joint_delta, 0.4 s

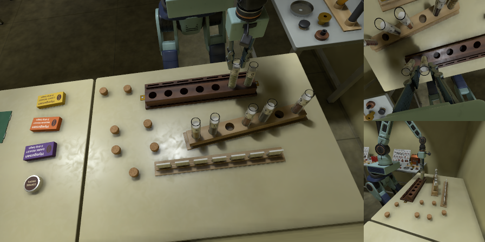R joints -16 17 0 123 0 41 16, 405 108 181, 0 0 -100, 0 -100 0, 29. Torso joints 343. Base. Camera 868 -79 728, -44 -3 -90, 10 99 -8

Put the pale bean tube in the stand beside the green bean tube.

R500533500511499455501471 B500500500
